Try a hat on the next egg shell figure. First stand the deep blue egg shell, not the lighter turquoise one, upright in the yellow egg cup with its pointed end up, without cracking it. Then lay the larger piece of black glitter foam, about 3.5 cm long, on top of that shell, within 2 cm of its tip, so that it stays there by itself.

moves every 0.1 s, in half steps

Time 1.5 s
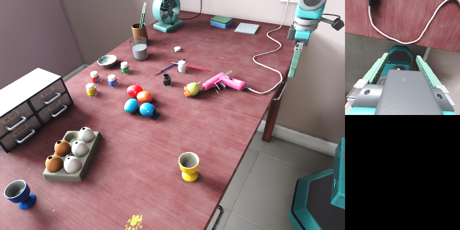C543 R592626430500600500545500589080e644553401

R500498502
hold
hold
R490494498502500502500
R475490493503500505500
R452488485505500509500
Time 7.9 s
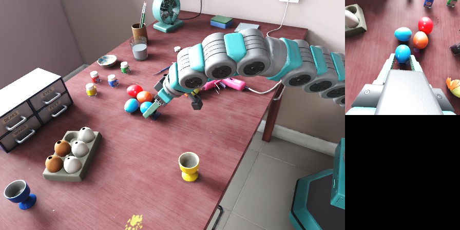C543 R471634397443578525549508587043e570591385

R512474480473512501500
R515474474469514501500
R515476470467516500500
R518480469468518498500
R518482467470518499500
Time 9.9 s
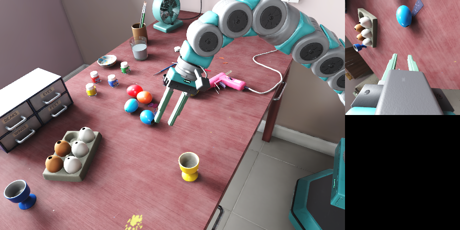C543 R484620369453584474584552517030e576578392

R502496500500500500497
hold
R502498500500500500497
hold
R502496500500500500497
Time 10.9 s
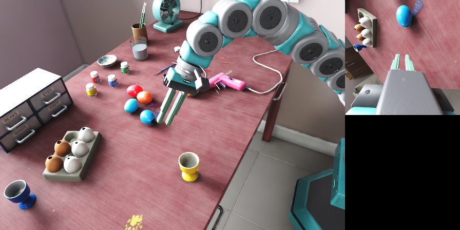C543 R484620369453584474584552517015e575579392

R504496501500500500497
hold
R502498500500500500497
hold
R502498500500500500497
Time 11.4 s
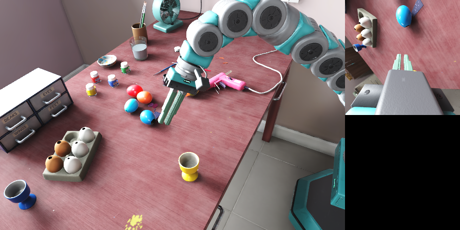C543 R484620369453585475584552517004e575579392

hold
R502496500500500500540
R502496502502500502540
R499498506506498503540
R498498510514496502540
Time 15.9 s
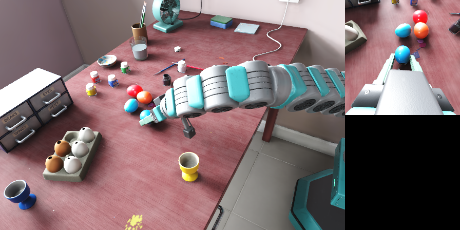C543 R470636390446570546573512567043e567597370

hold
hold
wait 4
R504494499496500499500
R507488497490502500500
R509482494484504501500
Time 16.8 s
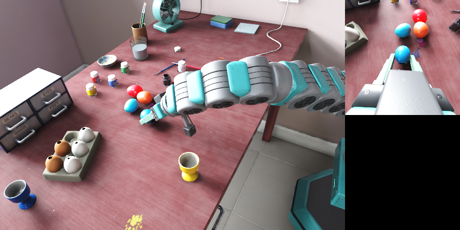C543 R471635389446572543574516565043e567596371

R512478488477508502500
R517476483471510503500
R522476478467510502500
R525474474465512502500
R523476472465512502500
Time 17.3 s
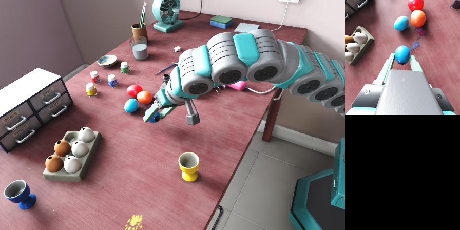C543 R475629383448581526579535550043e569589375

R523478474467512500500
R524480470467512500500
R523482472466512498500
R526482470466512498500
R523486472466514496500
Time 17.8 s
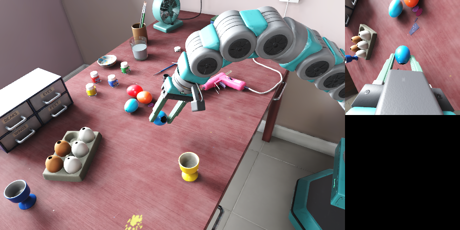C543 R482624374450587504584547526043e574581380

R524484470466514496500
R521484471468514494500
R522482469468514494500
R522484467467512494500
R523484472467512492500
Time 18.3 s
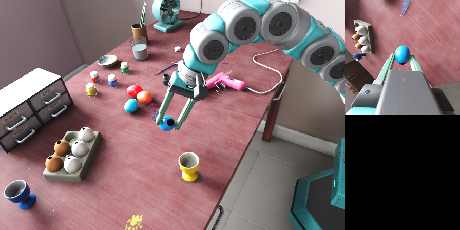C543 R487620366454587483589546500043e577577384

R522484469467512492500
R520486469467514490500
R522486469469514490500
R520488469469512490500
R520488467468512488500
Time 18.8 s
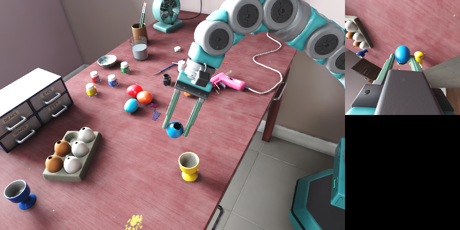C543 R492617357459583462591534475043e580574389

R518488469468512486500
R518488469470512487500
R518488469470512487500
R518488465470510487500
R517488462470508487500
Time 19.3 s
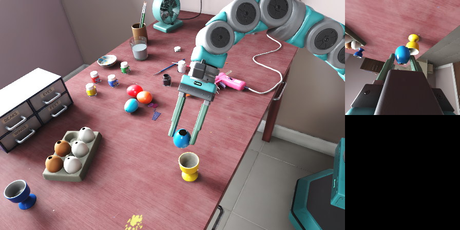C543 R497615347464574443590511458043e581575393

R517492462476508488500
R517496462481506491500
R513498470487504494500
R508500479
R506500489498500500500
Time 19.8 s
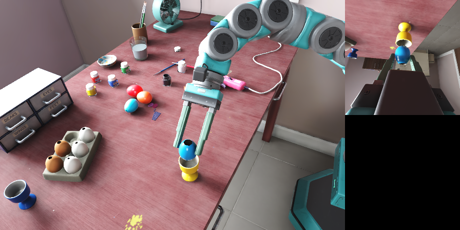C543 R499614339466568435589500454043e583575393

hold
hold
hold
R500504500501500494500
R500510500502500490500
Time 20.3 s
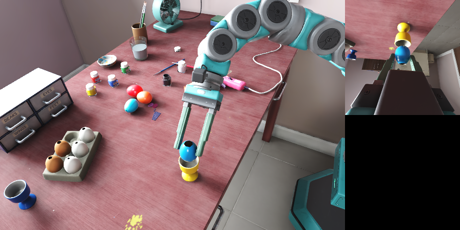C543 R500616338469569435589497454043e582575392

R500518500502500490500
R502520502501500494500
R502520502501500496500
R502514500
R502508500
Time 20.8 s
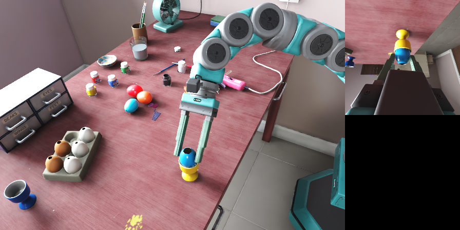C543 R499621338472571436588493454043e579578392

R502502500500500502516
hold
hold
hold
hold
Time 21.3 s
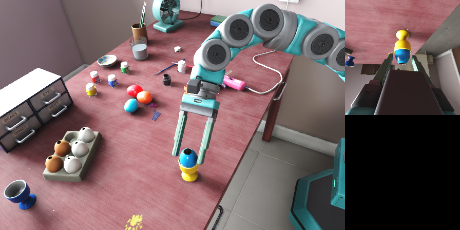C543 R499622338472571436588494454058e579578392

hold
hold
hold
R505492507500502500500
R506484513500502502500
R506476525497502504500
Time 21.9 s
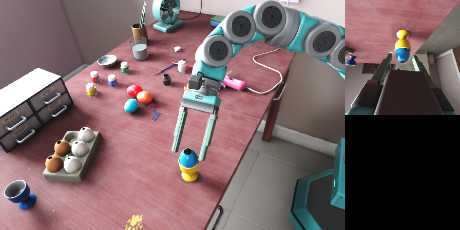C543 R500619340470570436588494453059e581577393

R501474541497504504500
R493478560495506505500
R485486573495506507497
R475500583495506507500
R468512588493506507500
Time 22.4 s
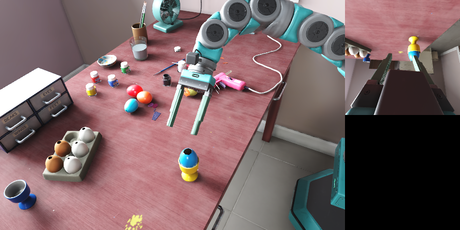C543 R495617359463565434586497449056e582577404

R464518589493508507496
R462518587494508509500
R463520585494506509497
R463526585493506507500
R461534580493508507497
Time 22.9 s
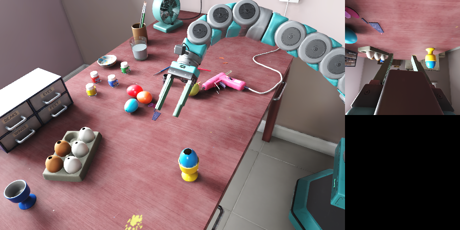C543 R484624384454558432582498443049e577588419

R462532577493506507500
R466530567495504505497
R470534554497504504500
R479522537497504504497
R488518520
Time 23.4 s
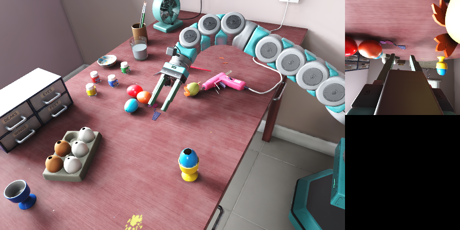C543 R476633399450553432580499440043e569602428

R497506508500500502497
R502498502
R502496500500500500497
hold
R502498500500500500497
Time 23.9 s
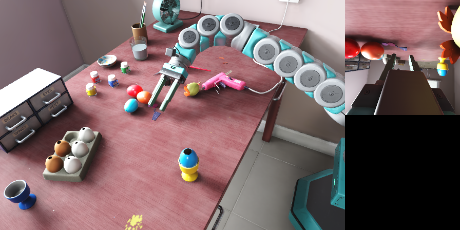C543 R475633399450553432580499440034e568604428

hold
R500506498505500497497
R499514496511500494500
R499520496511500494497e485508483
R500520498509500494500e486510487
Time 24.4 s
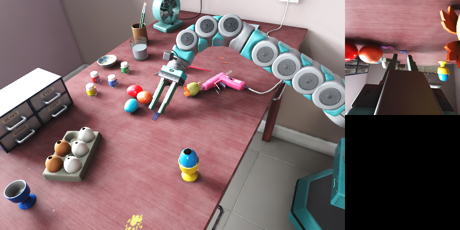C543 R475637398452560436580500440028e566604426

R502514498e491508492
R502506500
R502500500
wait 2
R502498500500500500497
R502498500500500500496
hold
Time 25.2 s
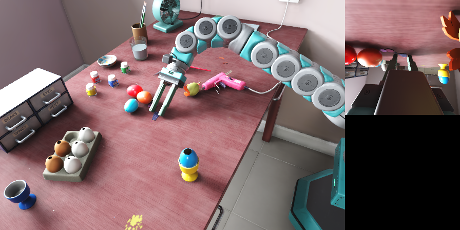C543 R475638398453561437580500440027e565605425

hold
R502498500500500500497
hold
hold
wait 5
R502492498
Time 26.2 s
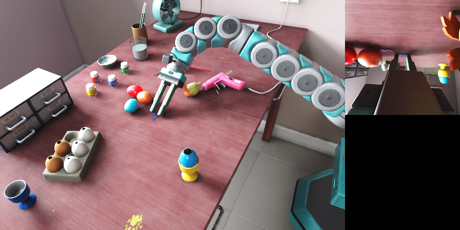C543 R475638398453561437580500440022e565605425

R505482493
R511470484
R517460473
R524452456
R529448442500502500500
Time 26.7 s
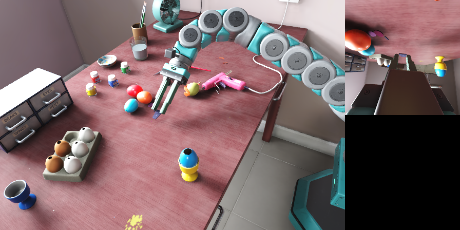C543 R478628390453561437580500440022e569597422

R534448433
R537454427
R538460423
R538460423
R538468421
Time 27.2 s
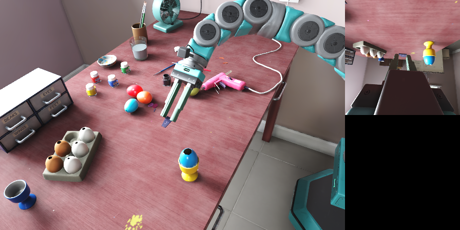C543 R488617368452561437580500439022e582581411

R540468422
R541476420
R538476421
R537488427
R531492439
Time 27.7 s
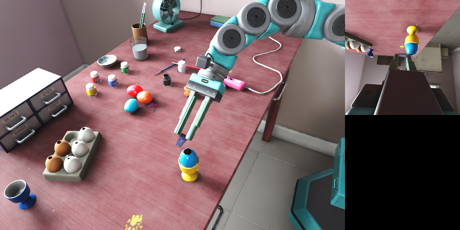C543 R497613349452561437580500439022e592571399

R524496458
R515498474
R506498489
hold
hold
R502502500500500502500
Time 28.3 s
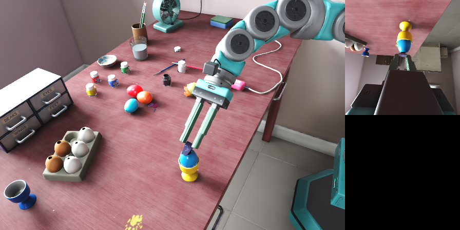C543 R500612342452561437580500440022e595570395

R502506498497500504500
R502506498
R504506501500500500514
hold
hold
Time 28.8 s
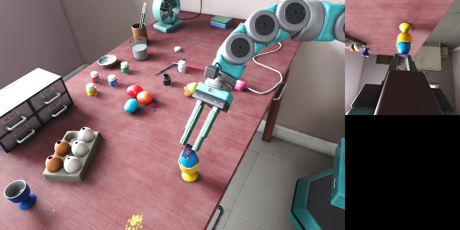C543 R500614342451560437580501439028e595570396

hold
hold
hold
R504494503
R505490505
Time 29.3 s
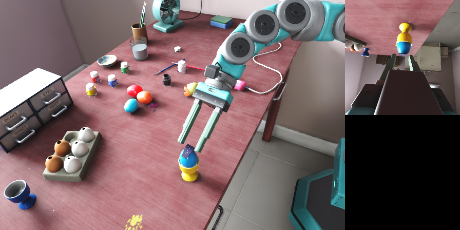C543 R501614342451560437580501439036e595570396

R508484510
R513480517
R522478526
R528478535
R530480538
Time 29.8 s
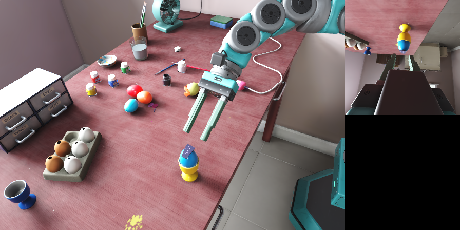C543 R505609347451560437580501439036e600568400

R528484535
R520490526
R513492517
hold
hold
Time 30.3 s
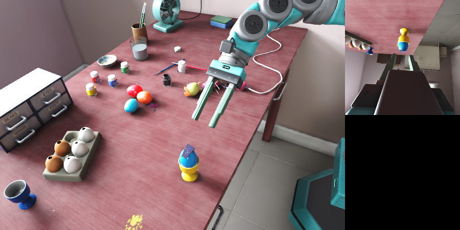C543 R509607353451560436580501439036e605566404

hold
hold
hold
hold
hold
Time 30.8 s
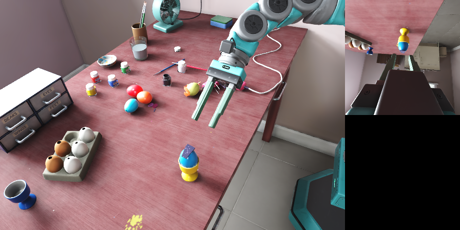C543 R509607353451560437580501439036e605566404

hold
hold
hold
hold
hold
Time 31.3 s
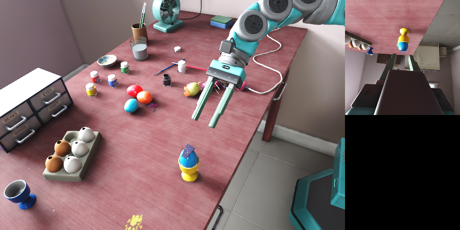C543 R509607353451560437580501439036e605566404

done
